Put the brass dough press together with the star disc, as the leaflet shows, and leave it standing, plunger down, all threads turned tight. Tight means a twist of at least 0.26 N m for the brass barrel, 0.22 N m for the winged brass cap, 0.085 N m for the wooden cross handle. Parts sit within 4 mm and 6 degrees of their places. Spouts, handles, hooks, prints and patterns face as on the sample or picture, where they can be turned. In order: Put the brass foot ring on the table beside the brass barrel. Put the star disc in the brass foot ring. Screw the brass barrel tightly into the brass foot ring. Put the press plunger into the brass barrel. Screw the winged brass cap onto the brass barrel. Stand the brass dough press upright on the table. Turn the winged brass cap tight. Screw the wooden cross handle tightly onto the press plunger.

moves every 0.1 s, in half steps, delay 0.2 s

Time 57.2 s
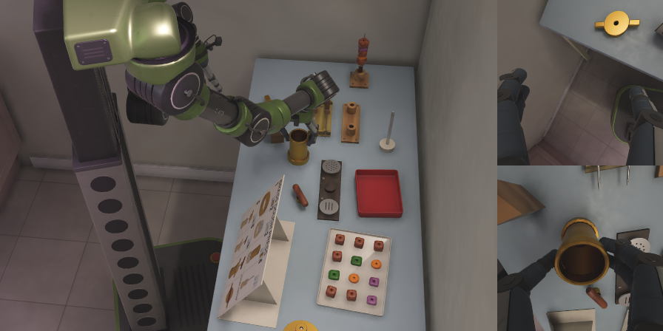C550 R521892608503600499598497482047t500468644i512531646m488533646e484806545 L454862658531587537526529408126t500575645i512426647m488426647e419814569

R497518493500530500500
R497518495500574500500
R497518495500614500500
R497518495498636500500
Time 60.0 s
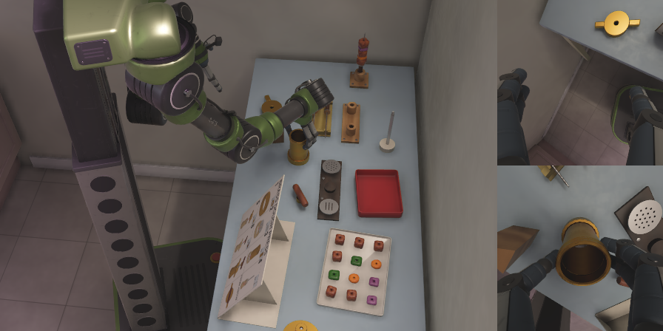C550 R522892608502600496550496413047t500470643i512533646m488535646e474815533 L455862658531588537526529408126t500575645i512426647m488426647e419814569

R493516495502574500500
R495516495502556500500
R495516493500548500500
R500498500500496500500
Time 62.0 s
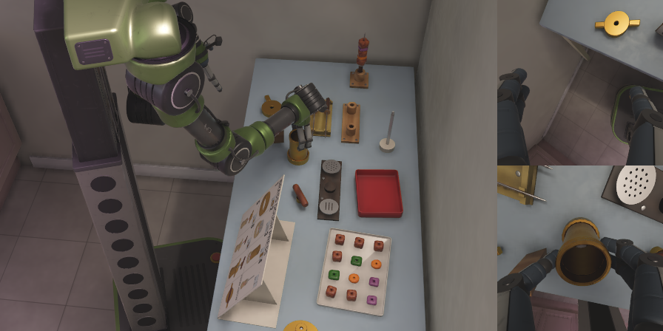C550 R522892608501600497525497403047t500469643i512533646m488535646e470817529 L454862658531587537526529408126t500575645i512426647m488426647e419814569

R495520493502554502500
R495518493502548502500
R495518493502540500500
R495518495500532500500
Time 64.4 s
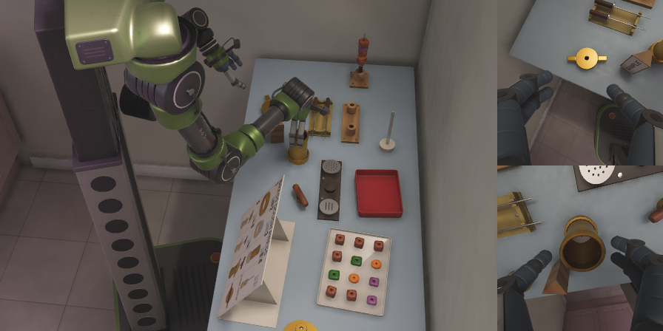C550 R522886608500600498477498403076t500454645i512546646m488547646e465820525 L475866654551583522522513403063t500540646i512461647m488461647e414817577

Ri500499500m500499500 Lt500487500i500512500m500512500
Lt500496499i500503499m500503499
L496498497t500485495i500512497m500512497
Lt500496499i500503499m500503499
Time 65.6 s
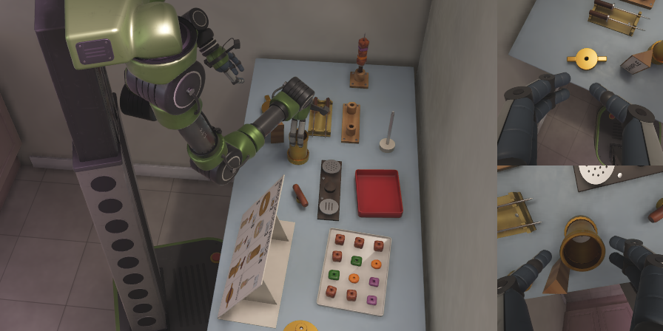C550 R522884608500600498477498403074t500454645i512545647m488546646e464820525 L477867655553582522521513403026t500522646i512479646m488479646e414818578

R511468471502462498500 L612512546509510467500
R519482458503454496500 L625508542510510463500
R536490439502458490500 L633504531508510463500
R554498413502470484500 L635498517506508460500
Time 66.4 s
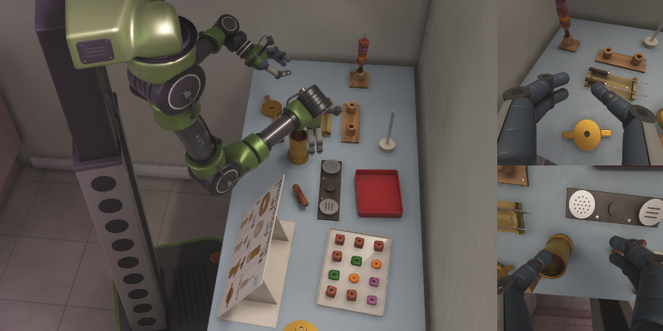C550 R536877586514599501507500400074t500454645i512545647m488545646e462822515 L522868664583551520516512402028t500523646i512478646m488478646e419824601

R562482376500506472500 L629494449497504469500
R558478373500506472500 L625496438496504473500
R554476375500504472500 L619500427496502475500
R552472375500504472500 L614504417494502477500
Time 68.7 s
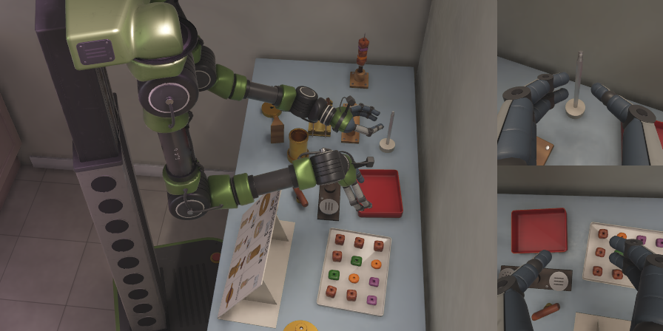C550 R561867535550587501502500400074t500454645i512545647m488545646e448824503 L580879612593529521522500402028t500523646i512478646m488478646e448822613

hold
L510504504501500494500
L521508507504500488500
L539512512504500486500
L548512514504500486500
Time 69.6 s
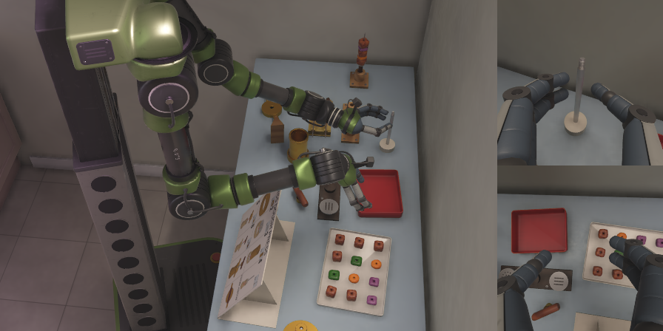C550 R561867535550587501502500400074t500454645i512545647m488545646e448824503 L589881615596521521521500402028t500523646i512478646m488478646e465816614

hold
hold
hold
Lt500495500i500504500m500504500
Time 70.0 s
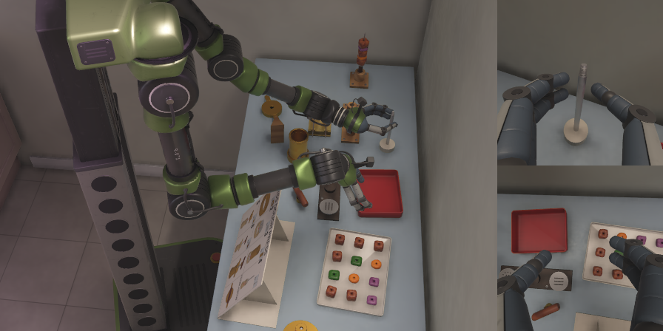C550 R560867535550587501502500400074t500454645i512545647m488545646e448824503 L591881616596521521522500402028t500523646i512478646m488478646e467815615

Lt500494500
Lt500494500i500505500m500505500
L498498500t500494500i500505500m500505500
Lt500494500i500505500m500505500
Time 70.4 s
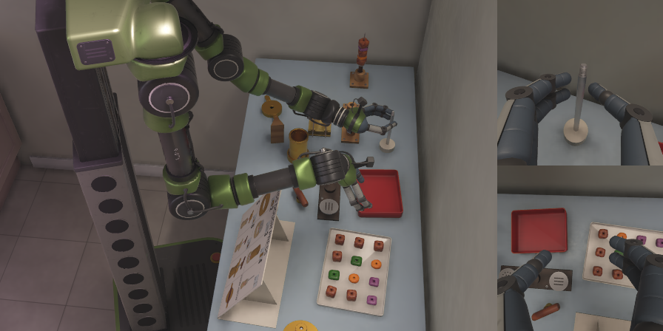C550 R561867535550587501502500400074t500454645i512545647m488545646e448824503 L591881616595521521522500402019t500518646i512482646m488482646e468814615

Lt500494500i500505500m500505500
Lt500494500i500505500m500505500
L498496500t500494499i500505500m500505500
Lt500497498i500502499m500501499
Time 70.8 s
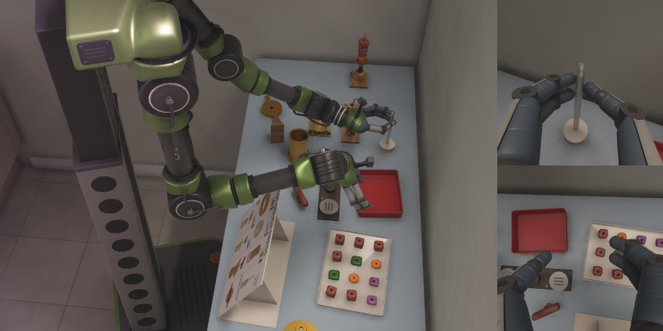C550 R561867535550587501502500400074t500454645i512545647m488545646e448824503 L591881616596521521521500402007t500511646i512487647m488487647e468814615

Lt500492496i500505498m500505498
Lt500487494i500509496m500509496
Lt500486493i500511495m500511495
Lt500487494
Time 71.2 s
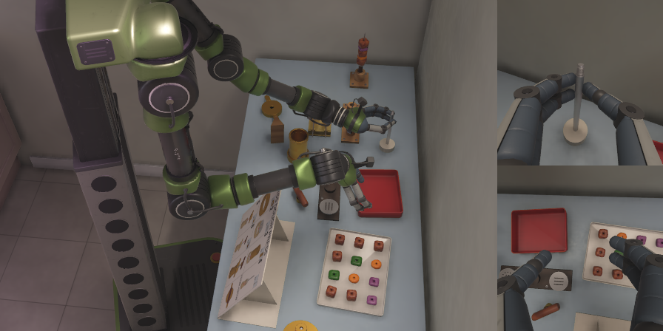C550 R561867535550587501502500400074t500454645i512545647m488545646e448824503 L591881616595521521522500402005t500509645i512487647m488487647e468815615

hold
Lm500511496
hold
hold
hold
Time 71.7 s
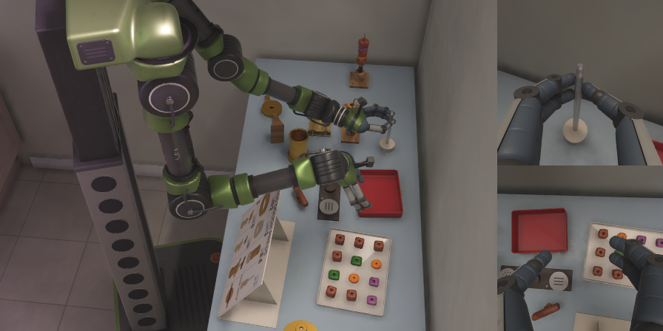C550 R561867535550587501502500400074t500454645i512545647m488545646e448824503 L591881616595521521522500402004t500509645i512488646m488487646e467815615

L498474500
L494452499
L474426496
L448416494498498498500
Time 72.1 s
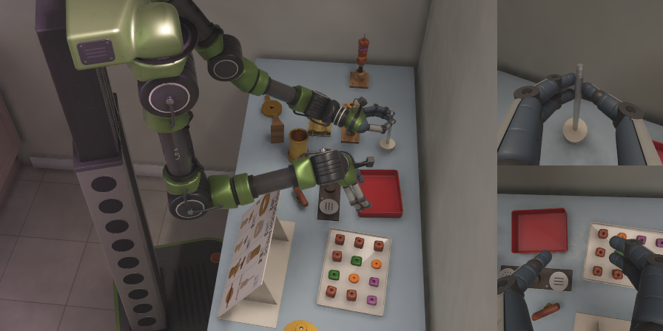C550 R561867535550587501502500400074t500454645i512545647m488545646e448824503 L592878616595521521521500402004t500509645i512488646m488487646e464816614

L414422491
L392438489
L379452487
L377458485
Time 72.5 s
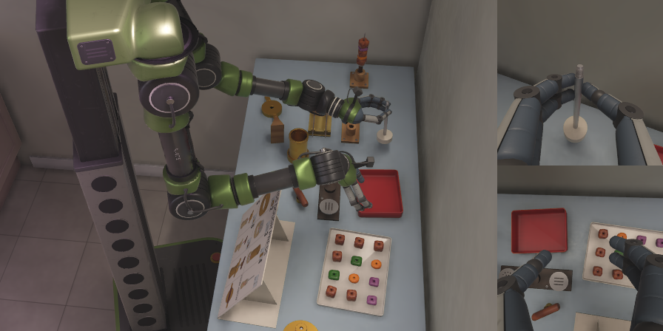C550 R561867535550587501502500400074t500454645i512545647m488545646e448824503 L582867614595521522522500402004t500509645i512488646m488487646e442823612

L375460485
L375460485500500500500
L375460485
L375460485
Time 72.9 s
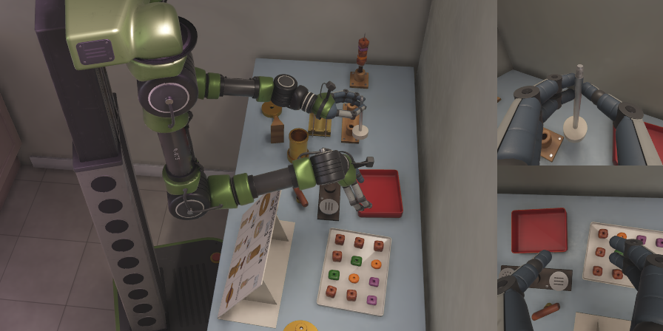C550 R561867535550587501502500400074t500454645i512545647m488545646e448824503 L559860612595521522522500403004t500509645i512488646m488487646e419824610

L375462483
L377462485
L381466485t500488495i500511496m500512495
L391472487502500498500
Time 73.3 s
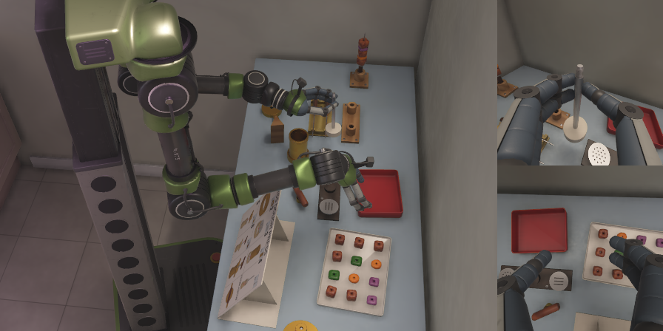C550 R560867535550587501502500400074t500454645i512545647m488545646e448824503 L540854609595522522522500402004t500509645i512488646m488487646e397820609

L413486488
L438500492
L466506495
L486504498500498500500
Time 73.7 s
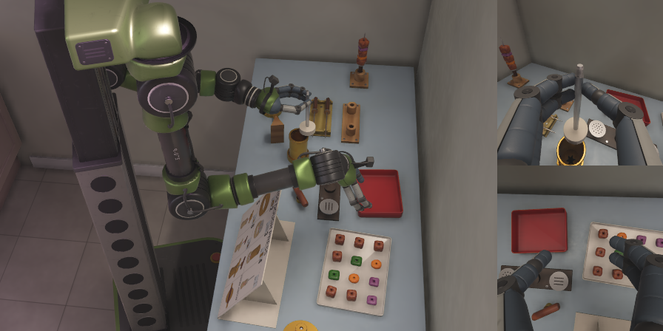C550 R560867535550587501502500400074t500454645i512545647m488545646e448824503 L521850607595521522522500402004t500509645i512488646m488488646e382813610

hold
hold
R498498500
hold
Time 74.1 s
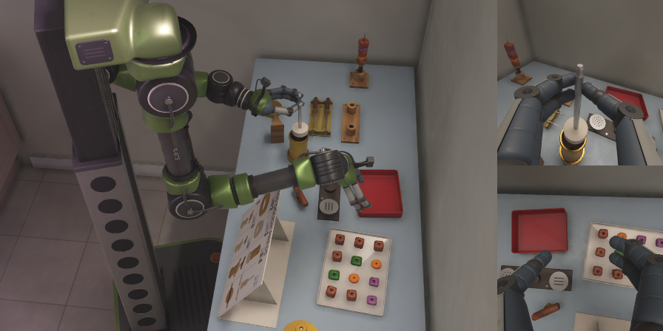C550 R561867535550587501502500400074t500454645i512545647m488545646e448824503 L520851607595521522523500403004t500509645i512488646m488488646e381813610

hold
L498500500
L498502500
hold
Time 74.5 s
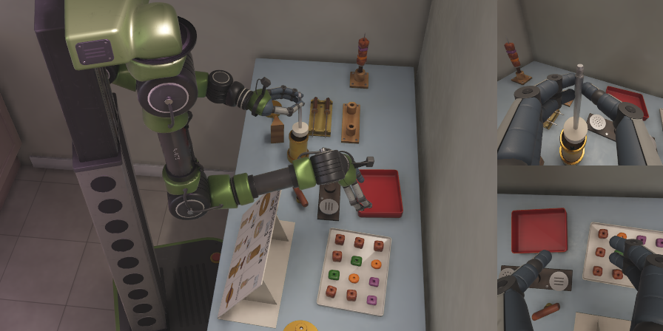C550 R560867535550587501502500400074t500454645i512545647m488545646e448824503 L520851607595521522523500403004t500509645i512488646m488488646e381813610

hold
hold
L500508500501500504500
L500518500503500507500
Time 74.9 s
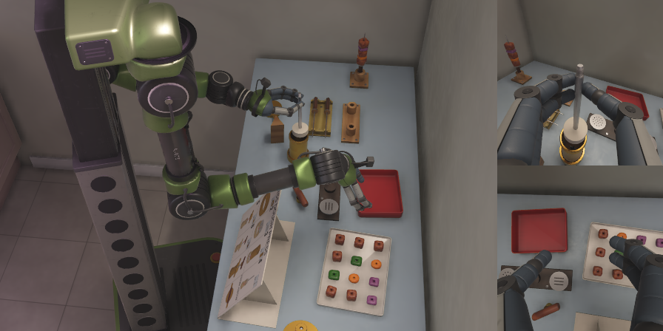C550 R561867535550587501502500400074t500454645i512545647m488545646e448824503 L520851607595521522523500403004t500509645i512488646m488488646e381813610

L500528500
L498532500501500504500
L498542500
L498556500
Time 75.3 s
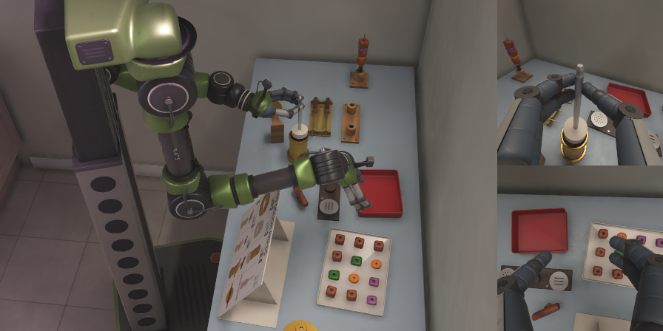C550 R561867535550587501502500400074t500454645i512545647m488545646e448824503 L520856607594524523523502403004t500509645i512488646m488488646e382814610

L500570500
L500578500
L498578500
L498572500
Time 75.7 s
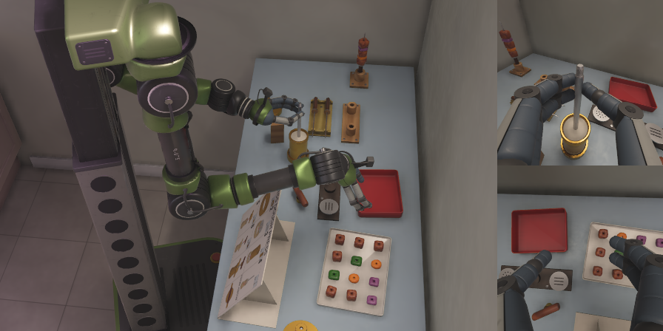C550 R560867535550587501502500400074t500454645i512545647m488545646e448824503 L520867607594525523523503403004t500509645i512488646m488488646e386815610

L496558499
L498542500
L498524500
Lt500489495i500512495
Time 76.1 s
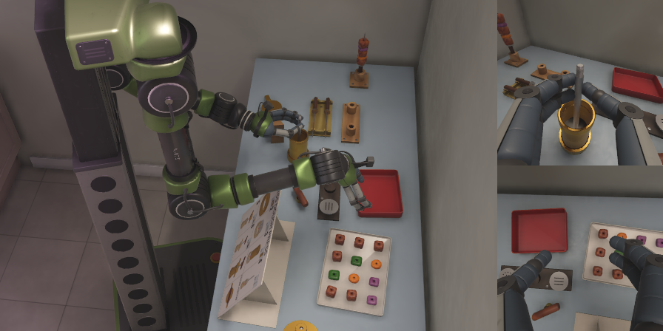C550 R561867535550587501502500400074t500454645i512545647m488545646e448824503 L520878607594525523523503403004t500509645i512488646m488488646e391818610

hold
hold
L496498497t500492497i500509497m500509497
Lt500497499i500503499m500503499
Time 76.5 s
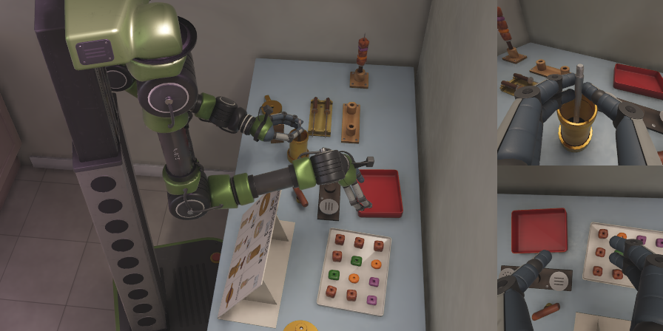C550 R561867535550587501502500400074t500454645i512545647m488545646e448824503 L520879607594525523523503403004t500509645i512488646m488488646e391818610

L494498497t500501500i500499500m500499500
L492498499t500502500i500498500m500498500
L488498498t500503500i500497500m500497500
L484500498t500504500i500496500m500496500
Lt500513500i500489500m500488500
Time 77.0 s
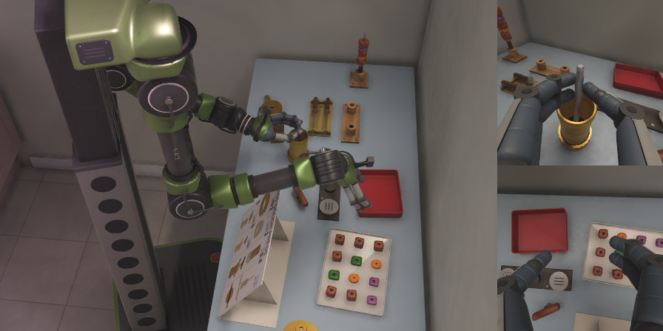C550 R561867535550587501502500400074t500454645i512545647m488545646e448824503 L520879607594525523523502403010t500512646i512486647m488485646e391818611

Lt500520500i500481500m500481500
Lt500526500i500476500m500475500
Lt500527500i500474500m500474500
Li500482500m500483500
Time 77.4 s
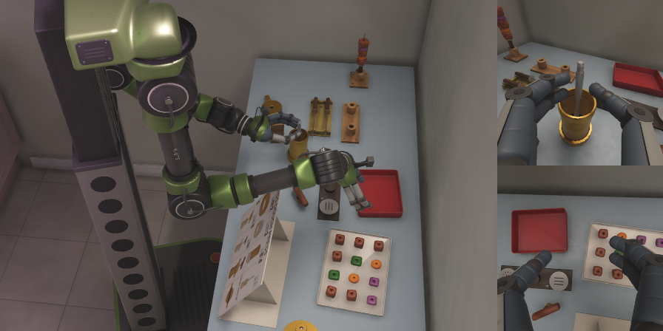C550 R560867535550587501502500400074t500454645i512545647m488545646e448824503 L518879606594525523523503403047t500532646i512468647m488467647e390817611

hold
Li500497499
L492486499
L484464498
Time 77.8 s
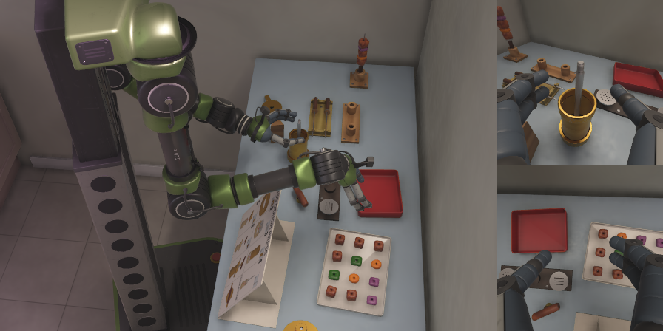C550 R561867535550587501502500400074t500454645i512545647m488545646e448824503 L518879606594525523523503403082t500550646i512451647m488451647e390817611

L467450505497494504500
L448450520494484511500
L435472538489474519500
L433502552488468522500
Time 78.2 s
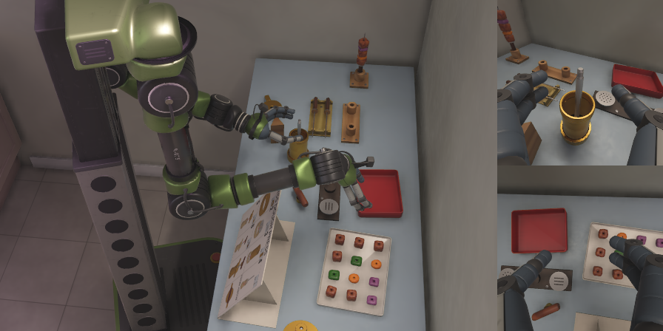C550 R561867535550587501502500400074t500454645i512545647m488545646e448824503 L515874607593526524524502403083t500551646i512451646m488451647e383814612

L442528560486464524500
L452542563486462524500
L462540561484464526500
L475534559484464526500
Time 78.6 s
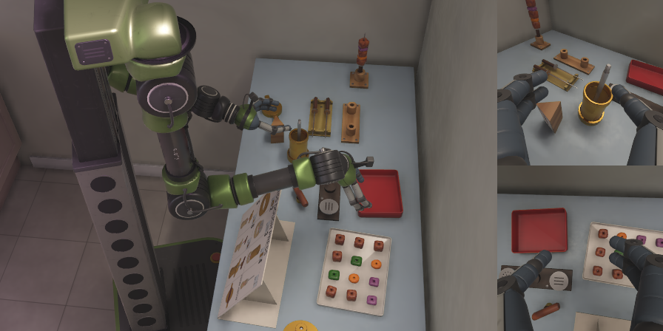C550 R560867535550587501502500400074t500454645i512545647m488545646e448824503 L504875616583540538542500409083t500551646i512451646m488451647e375810611

L487522555482466524500
L498514550482468522500
L506508550482468522500
L514506553480468523500
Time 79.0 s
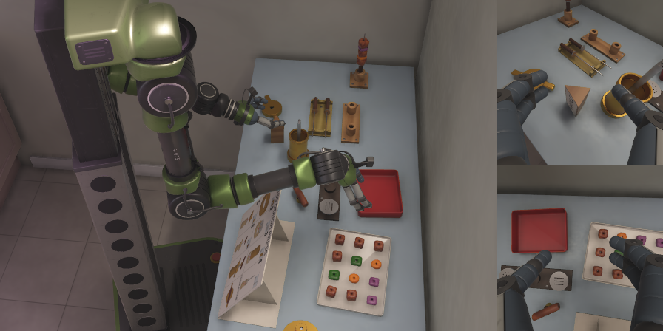C550 R560867535550587501502500400074t500454645i512545647m488545646e448824503 L500881627566557549561498421083t500551646i512451646m488451647e376810607

L518506555478466523500
L517510559476464523500
L513516561475464520500
L507524562473462518500
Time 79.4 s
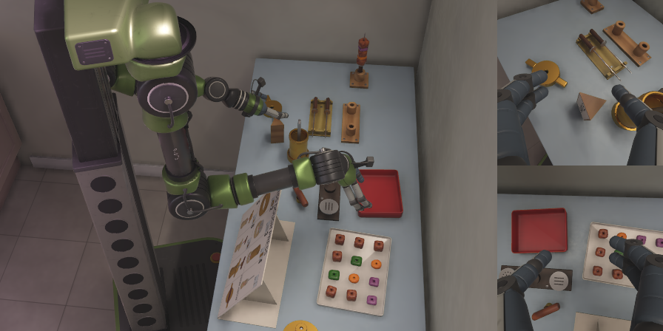C550 R560867535550587501502500400074t500454645i512545647m488545646e448824503 L502882634550569552573498432083t500551646i512451646m488451647e383814602

L502532563473464518500
L498538562473464516500
L496540564473464516500
L494542562474464514500
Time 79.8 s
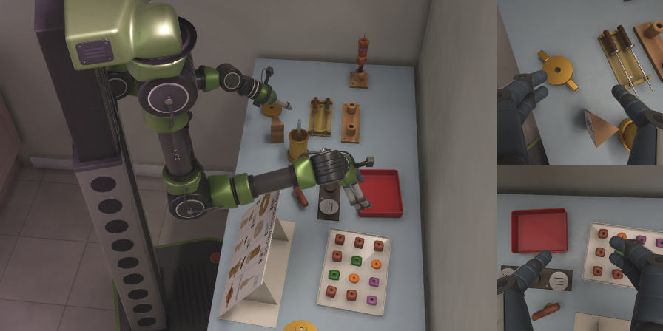C550 R561867535550587501502500400074t500454645i512545647m488545646e448824503 L503887645531582549586498449083t500551646i512451646m488451647e394818599

L493540560476466512500
L492534549480472509500
L492526537487480508500
L495514519491488505500
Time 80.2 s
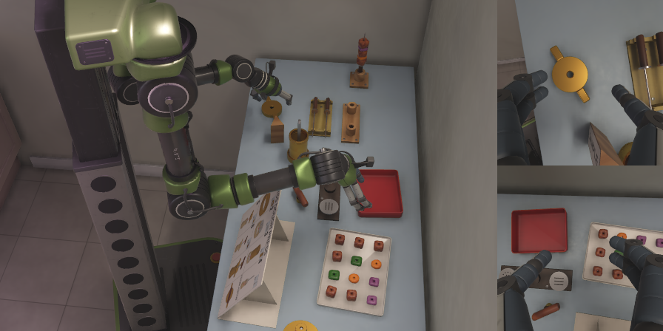C550 R561867535550587501502500400074t500454645i512545647m488545646e448824503 L502895656513591539596499470083t500551646i512451646m488451647e405821599

hold
L498500502
hold
hold
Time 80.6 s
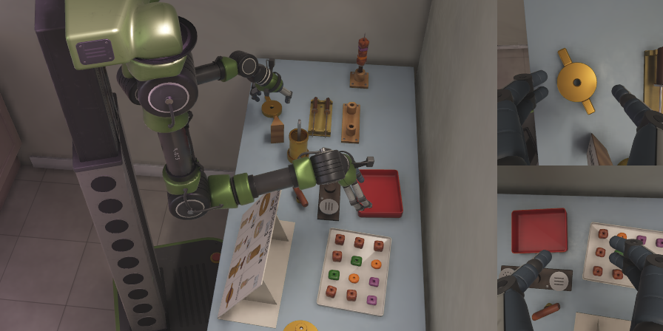C550 R560867535550587501502500400074t500454645i512545647m488545646e448824503 L502897659509593536597500476083t500551646i512451646m488451647e408822600

L500504502494500501500
L501510504485500504500
L501520506472500508500
L499526508464500511500
L500532510460500510500
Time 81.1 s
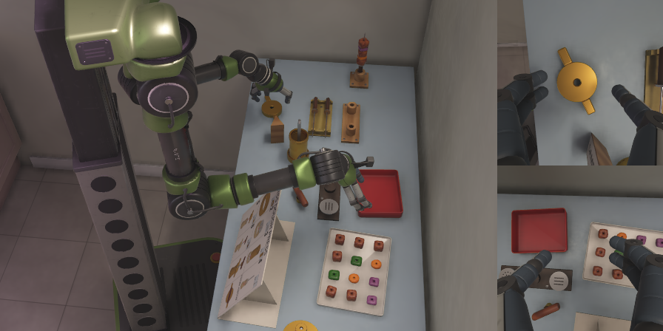C550 R561867535550587501502500400074t500454645i512545647m488545646e448824503 L502899659507595529597500476083t500551646i512451646m488451647e411823601

L500536510460500510500
L499538508466500509500
L499534504475500506500
L498522502485500504500
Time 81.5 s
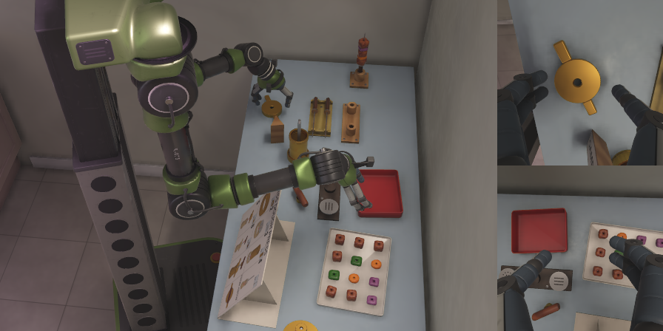C550 R561867535550587501502500400074t500454645i512545647m488545646e448824503 L502905660501600507597500476083t500551646i512451646m488451647e421824607

L498510500
hold
hold
hold
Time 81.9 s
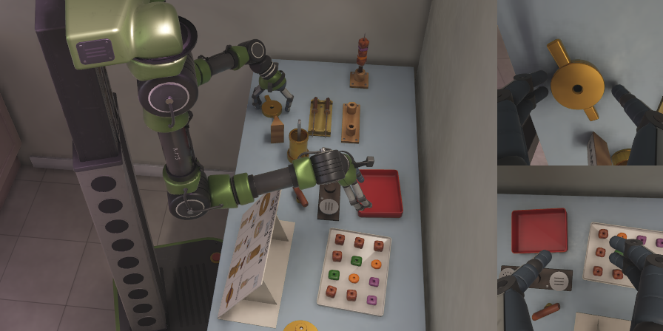C550 R560867535550587501502500400074t500454645i512545647m488545646e448824503 L502908660500600500597500475083t500551646i512451646m488451647e424824610

L498500500t500497500i500505500m500504500
L496502497t500489500i500512500m500512500
Lt500489500i500512500
Lt500489500i500512500m500512500
L498498500t500498500i500501500m500501500
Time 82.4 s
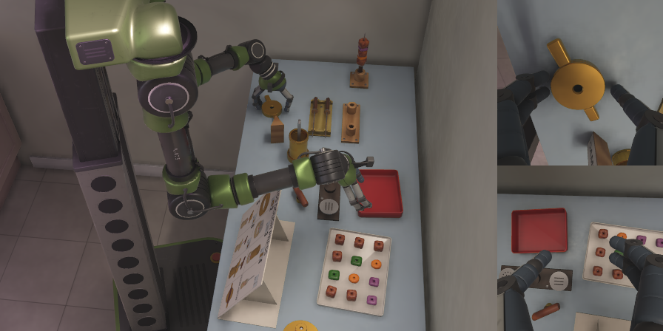C550 R561867535550587501502500400074t500454645i512545647m488545646e448824503 L502909660500600500597500476066t500542646i512460646m488459647e424824610

Lt500485498i500510499m500510499
Lt500471493i500520496m500520496
Lt500465489i500527494m500527494
hold
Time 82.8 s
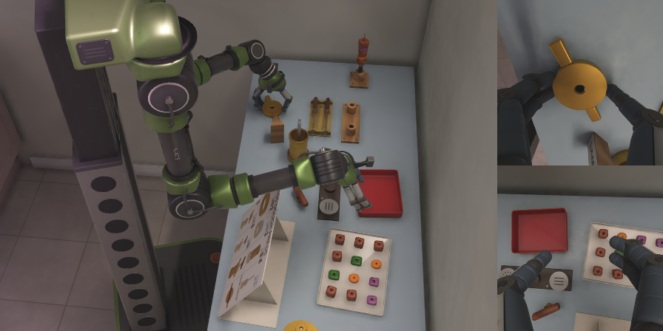C550 R561867535550587501502500400074t500454645i512545647m488545646e448824503 L502909660500600500597500476062t500540645i512461647m488460647e424824609

Lt500465489i500531493m500530493
hold
L498494500
L498476500
L498452498
L503420494500500498500
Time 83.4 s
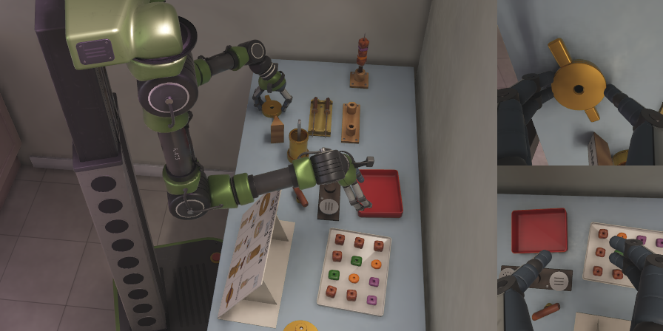C550 R561867535550587501502500400074t500454645i512545647m488545646e448824503 L501908660500600500597501475061t500538645i512461646m488460647e424824609

L506396485
L517386468
L528392448498502500500
L540410425
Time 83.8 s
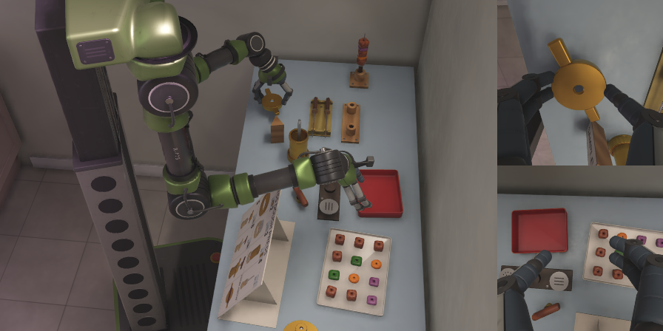C550 R561867535550587501502500400074t500454645i512545647m488545646e448824503 L502895659500600500597500475061t500538645i512461647m488460647e421824606

L547428408496502499500
L544434400
L536432396496500499500
L526426397
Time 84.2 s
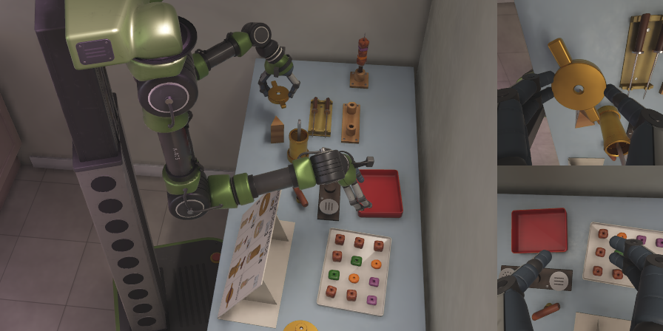C550 R561867535550587501502500400074t500454645i512545647m488545646e448824503 L510879644500600499597500474061t500538645i512461647m488460647e418824606

L518424396
L520426396500500500500
L525434393
L533448394
